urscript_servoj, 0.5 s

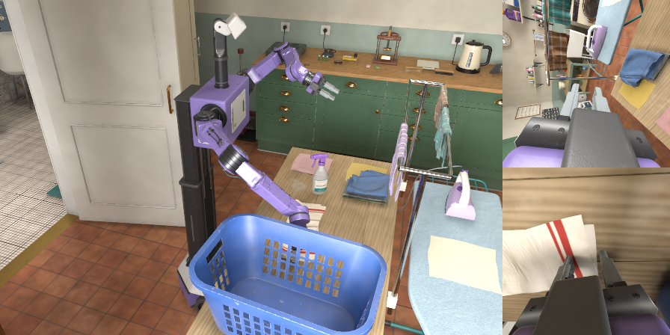R joints 93 51 41 72 -52 -54 17, 517 -427 813, 0 4 -100, 12 -99 -4, 50. L joints 129 54 75 128 -101 -85 16, 545 146 1295, 90 -3 -42, -42 2 -91, 28. Torso joints 841. Base. Camera 733 -1700 2032, -26 81 -53, 95 30 -1
servoj([1.6197, 0.8890, 0.7090, 1.2561, -0.9078, -0.9451, 0.3016]) # right
rq_move(120) # right
servoj([2.2488, 0.9344, 1.3068, 2.2400, -1.7651, -1.4749, 0.2774]) # left
rq_move(178) # left
set_torso([0.841])
set_base([0.000, 0.000, 0.0000])

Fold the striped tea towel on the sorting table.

servoj([1.6261, 0.8804, 0.7001, 1.2739, -0.9171, -0.9336, 0.3226]) # right
rq_move(153) # right
servoj([2.2481, 0.9329, 1.3067, 2.2380, -1.7652, -1.4743, 0.2767]) # left
